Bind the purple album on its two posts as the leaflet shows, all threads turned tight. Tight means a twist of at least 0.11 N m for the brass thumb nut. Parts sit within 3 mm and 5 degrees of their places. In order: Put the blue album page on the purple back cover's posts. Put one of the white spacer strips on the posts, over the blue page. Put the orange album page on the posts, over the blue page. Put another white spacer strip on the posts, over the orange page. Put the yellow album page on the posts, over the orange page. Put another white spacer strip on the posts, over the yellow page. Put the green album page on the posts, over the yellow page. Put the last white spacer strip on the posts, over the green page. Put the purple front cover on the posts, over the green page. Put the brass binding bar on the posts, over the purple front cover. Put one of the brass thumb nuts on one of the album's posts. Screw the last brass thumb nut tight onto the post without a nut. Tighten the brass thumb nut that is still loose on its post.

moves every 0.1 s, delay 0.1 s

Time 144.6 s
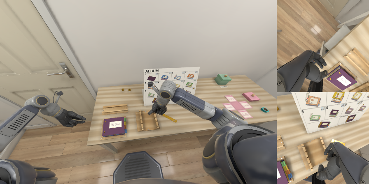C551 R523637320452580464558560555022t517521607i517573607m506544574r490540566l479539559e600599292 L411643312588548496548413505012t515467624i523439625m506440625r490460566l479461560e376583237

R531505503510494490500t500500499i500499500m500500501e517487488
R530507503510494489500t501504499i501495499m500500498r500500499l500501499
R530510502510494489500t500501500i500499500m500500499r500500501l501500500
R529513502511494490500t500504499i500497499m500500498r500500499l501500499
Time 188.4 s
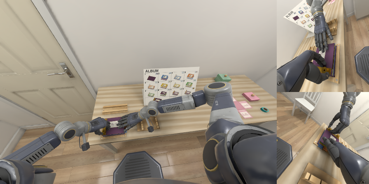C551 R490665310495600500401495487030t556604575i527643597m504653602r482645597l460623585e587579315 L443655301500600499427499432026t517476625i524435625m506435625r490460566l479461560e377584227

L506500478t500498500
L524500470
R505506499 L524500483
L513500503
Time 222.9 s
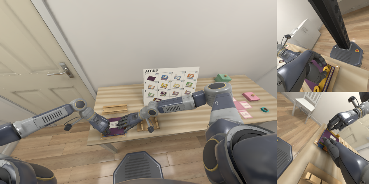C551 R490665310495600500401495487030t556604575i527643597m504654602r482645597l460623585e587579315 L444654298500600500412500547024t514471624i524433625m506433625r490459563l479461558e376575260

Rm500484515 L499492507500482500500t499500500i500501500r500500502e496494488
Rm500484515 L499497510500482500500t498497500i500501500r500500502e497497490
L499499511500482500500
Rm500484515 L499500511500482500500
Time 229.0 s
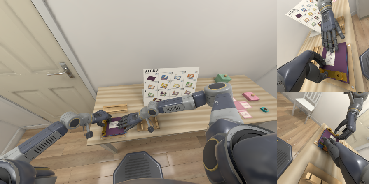C551 R490665310495600500401495487030t556604575i527643597m504654601r482645597l460623585e587580315 L445655313500600500427500432022t514472625i524435625m506434625r491460566l479461559e379592235

R504508501 L478500514
R504508500m500484514 L486499497t498495499
Rm500483515 L505499479t500498499
Rm499482516 L523500471
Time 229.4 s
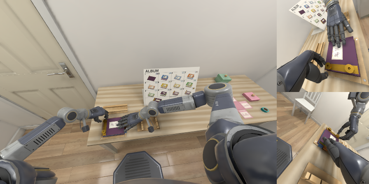C551 R490665310495600500401495487030t556604575i527643597m505654601r482645597l460623585e587580314 L437655318500600499427500432023t515472625i524435625m506435625r491460566l479461559e379590236

L524501483
L514500502t500501500e501503513
R504507501 L495500520
L479500526
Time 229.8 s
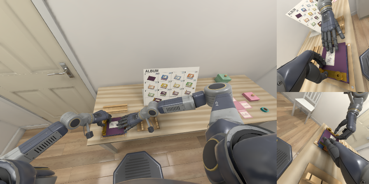C551 R490665310495600500401495487030t556604575i527643597m504654601r482645597l460623585e587580315 L445655313500600500427500432022t515471624i524435625m506434625r491460566l479461559e379592235

L477500514
Rm500482516 L486499497t497496500
Rm500482517 L506500479t499498500
R505506500 L524500471t500499500
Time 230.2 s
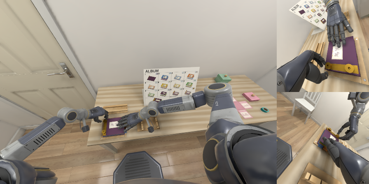C551 R490665310495600500401495487030t556604575i527643597m505654601r482645597l460623585e587580314 L437656318500600500427500432023t515472624i524435625m506435625r491460566l479461559e379590236

R505506500 L524500483
L513500502
Rm500482516 L495500519
L480500526
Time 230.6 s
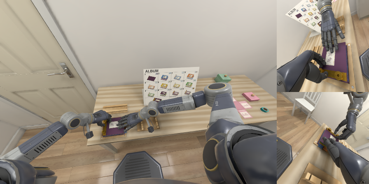C551 R490665310495600500401495487030t556604575i527643597m504653602r482645597l460623585e587580315 L445656313500600500427500432022t515471624i524435625m506434625r491460566l479461559e380592235

L478500515
L486500498
L506500479
L524499470
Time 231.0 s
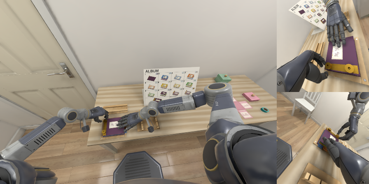C551 R490665310495600500401495487030t556604575i527643597m505653602r482645597l460623585e587580314 L437656318500600499427500432022t515472624i524435625m506435625r491460566l479461559e379591236

L524500482
L513500503
L495500520
L480500526e496493517
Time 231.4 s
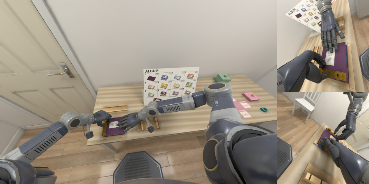C551 R490665310495600500401495487029t556604575i527643597m504653602r482645597l460623585e587580315 L445656313500600500427500432022t515472624i524435625m506434625r491460566l479461559e380593235

L478499515e495492504
L486499498e497495491
Rm500482515 L506500479e500499483
L524500470
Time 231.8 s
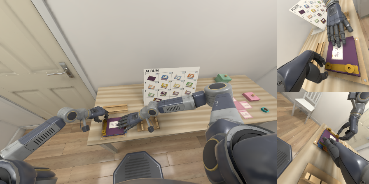C551 R490664310495600500401495487029t556604575i527643597m505653602r482645597l460623585e587579314 L437655318500600500427500432022t515472624i524435625m506435625r491460566l479461559e379590236

Rm499483515 L524500482
Rm499482515 L513500503
L495500520
L480501526
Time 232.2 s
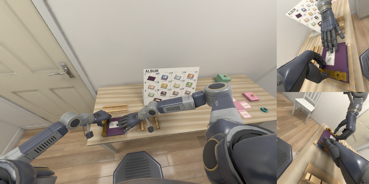C551 R490665310495600500401495487029t556604575i527643597m504653602r482645597l460623585e587580315 L445656313500600500427500432022t515472624i524435625m506434625r491460566l479461559e380593235

Rm501483516 L478500514
R505508500 L486499497
L506499479
L524500471
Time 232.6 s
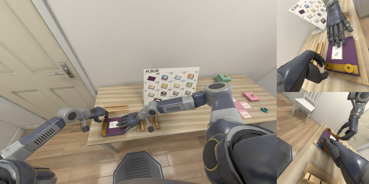C551 R490665310495600500401495487030t556604575i527643597m505654602r482645597l460623585e587580314 L437656318500600500427500432023t515472624i524434625m506435625r491460566l479461559e379591236

L524500483
L513500502
L495500519
L480500526
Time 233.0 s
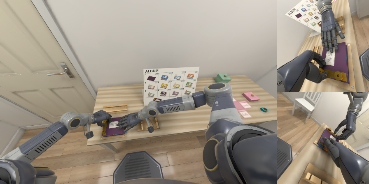C551 R490665310495600500401495487030t556604575i527643597m504654602r482645597l460623585e587580315 L445656313500600500427500432022t515472624i524435625m506434625r491460566l479461559e380593235

L478500515
L486499498t497496499
L505499479t499499500e499497484
L523499470e501501483
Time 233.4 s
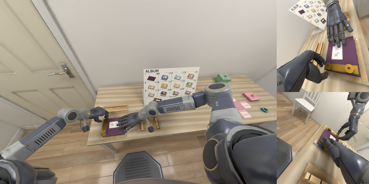C551 R490665310495600500401495487030t556604575i527643597m505654602r482645597l460623585e587580314 L437656318500600499427500432022t515472624i524435625m506435625r491460566l479461559e379591236

Rm499481516 L520500477e502503489
Le500501496
L501500498m500503499
Rm501482516 Lm500501500
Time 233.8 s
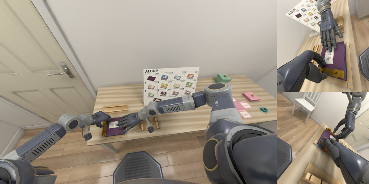C551 R490665310495600500401495487029t556604575i527643597m504653602r482645597l460623585e587580315 L443656310500600500427500432022t514472624i524435625m506434626r491460566l479461559e380592231

R505508501m501481517
hold
R505507500m500481517 L503500502
Rm500482517 L507500508
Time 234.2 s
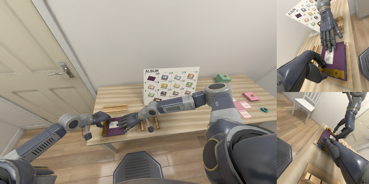C551 R490665310494600500401495487030t556604575i527643597m505653602r482645597l460623585e587580314 L444656310500600500427500432022t514472624i524435625m506435626r491460566l479461559e380592231

L501499517
L485499525
Rm500482516 L477500520
Rm500483515 L479499507
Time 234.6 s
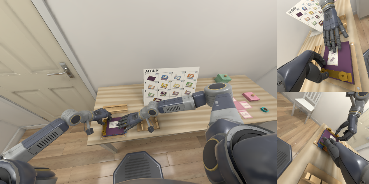C551 R490665310495600500401495487030t556604575i527643597m504654602r482645597l460623585e587580315 L442656317500600499427499432025t518475625i524435625m506435626r491460566l479461559e379592238

Rm500483515 L495500488
Rm500482515 L517500472t500499500
Rm500482516 L527500475
L519500493
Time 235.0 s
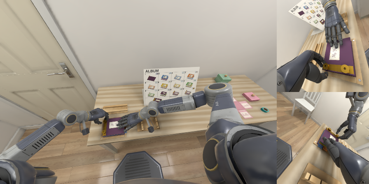C551 R490665310494600500401495487030t556604575i527643597m505653602r482645597l460623585e588580314 L441656313500600500427500432024t515472625i524432626m506433626r491460566l479461559e380592232

L503500512
R504507501 L486500525
L478500521
L479499507
